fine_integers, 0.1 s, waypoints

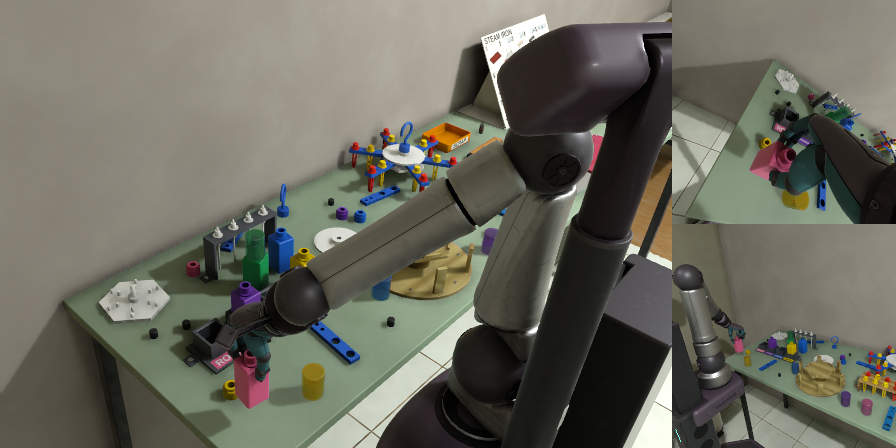R 364 203 125, -1 1 -100, 99 -15 -1, 36, tips 15 19 124, 24 70 125, 7 70 125, -10 40 59, -21 39 54. Base. Camera -188 667 880, 53 -63 -56, -74 -67 5
36372,20257,12523,-23774,-20350,31,3629,1484,1853,12441,2446,6963,12533,712,7001,12527,-954,4011,5946,-2103,3946,5398,0,0,0

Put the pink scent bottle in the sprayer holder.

48888,15423,13523,-23052,-21170,51,2199,1766,4626,11729,2264,5616,12158,618,5635,12030,-1052,4183,5595,-2129,4121,5086,13,-22,-1
